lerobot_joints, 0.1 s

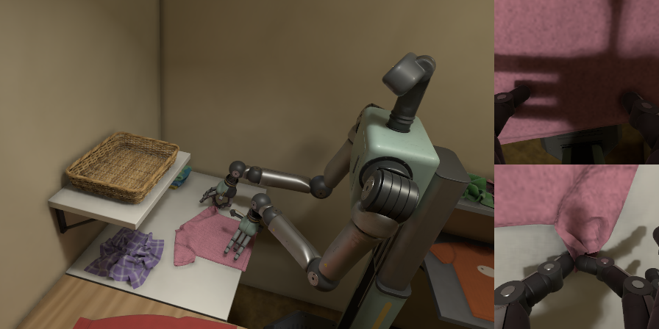R joints 14 0 -4 81 1 -77 2, 616 -212 826, 30 0 -95, 95 2 30, 0, tips 0 -11 143, 23 78 145, 0 6 143, -23 78 145. L joints 9 1 -46 91 5 -86 119, 453 -40 818, 21 -3 -98, -21 -98 -1, 90, tips 0 54 145, 23 -103 129, 0 -53 147, -23 -103 129. Torso joints 865. Base. Camera 309 959 1833, 14 -83 -53, -96 -25 13
{"right_j1.pos": 14.1, "right_j2.pos": 0.0, "right_j3.pos": -4.0, "right_j4.pos": 80.7, "right_j5.pos": 1.4, "right_j6.pos": -77.4, "right_j7.pos": 1.5, "right_grip.pos": 0, "right_thumb_x.pos": 0.0, "right_thumb_y.pos": -11.0, "right_thumb_z.pos": 142.9, "right_index_x.pos": 23.0, "right_index_y.pos": 77.8, "right_index_z.pos": 145.0, "right_middle_x.pos": 0.0, "right_middle_y.pos": 5.9, "right_middle_z.pos": 142.5, "right_ring_x.pos": -23.0, "right_ring_y.pos": 77.7, "right_ring_z.pos": 144.9, "left_j1.pos": 8.7, "left_j2.pos": 1.3, "left_j3.pos": -45.8, "left_j4.pos": 90.8, "left_j5.pos": 4.6, "left_j6.pos": -86.0, "left_j7.pos": 119.2, "left_grip.pos": 71, "left_thumb_x.pos": 0.0, "left_thumb_y.pos": 54.3, "left_thumb_z.pos": 144.7, "left_index_x.pos": 23.0, "left_index_y.pos": -102.6, "left_index_z.pos": 129.0, "left_middle_x.pos": 0.0, "left_middle_y.pos": -53.0, "left_middle_z.pos": 146.6, "left_ring_x.pos": -23.0, "left_ring_y.pos": -102.8, "left_ring_z.pos": 129.0, "t1.pos": 865.0, "forward.pos": 0.0, "left.pos": 0.0, "turn_left.pos": 0.0}

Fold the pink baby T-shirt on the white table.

{"right_j1.pos": 14.1, "right_j2.pos": 0.0, "right_j3.pos": -3.9, "right_j4.pos": 80.7, "right_j5.pos": 1.4, "right_j6.pos": -77.4, "right_j7.pos": 1.5, "right_grip.pos": 0, "right_thumb_x.pos": 0.0, "right_thumb_y.pos": 11.7, "right_thumb_z.pos": 130.4, "right_index_x.pos": 23.0, "right_index_y.pos": 77.9, "right_index_z.pos": 144.9, "right_middle_x.pos": 0.0, "right_middle_y.pos": -24.8, "right_middle_z.pos": 122.3, "right_ring_x.pos": -23.0, "right_ring_y.pos": 77.4, "right_ring_z.pos": 145.0, "left_j1.pos": 9.2, "left_j2.pos": 1.0, "left_j3.pos": -46.9, "left_j4.pos": 90.1, "left_j5.pos": 5.5, "left_j6.pos": -86.0, "left_j7.pos": 120.3, "left_grip.pos": 71, "left_thumb_x.pos": 0.0, "left_thumb_y.pos": 54.7, "left_thumb_z.pos": 144.8, "left_index_x.pos": 23.0, "left_index_y.pos": -102.9, "left_index_z.pos": 128.8, "left_middle_x.pos": 0.0, "left_middle_y.pos": -52.5, "left_middle_z.pos": 146.5, "left_ring_x.pos": -23.0, "left_ring_y.pos": -102.8, "left_ring_z.pos": 129.2, "t1.pos": 864.9, "forward.pos": -0.2, "left.pos": 0.0, "turn_left.pos": 0.0}
